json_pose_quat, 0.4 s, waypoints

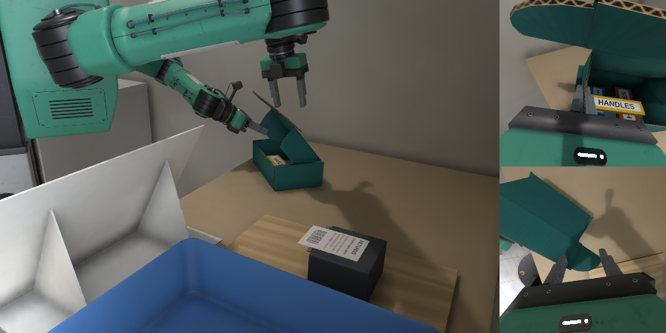R 576 -115 257, 21 -2 -98, 61 -78 15, 64. L 594 103 113, 87 -8 -48, -9 -100 -1, 2. Base. Camera 105 -1077 511, 32 87 -38, 94 -35 0
{"right": {"position": [0.576, -0.115, 0.257], "rotation": [0.044, 0.939, 0.327, 0.095], "gripper": 0.064}, "left": {"position": [0.594, 0.103, 0.113], "rotation": [0.022, 0.860, -0.042, 0.507], "gripper": 0.002}, "base": [0.000, 0.000, 0.000]}

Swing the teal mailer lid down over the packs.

{"right": {"position": [0.571, -0.116, 0.252], "rotation": [0.046, 0.939, 0.327, 0.097]}, "left": {"position": [0.593, 0.103, 0.115], "rotation": [0.018, 0.859, -0.040, 0.510], "gripper": 0.000}}
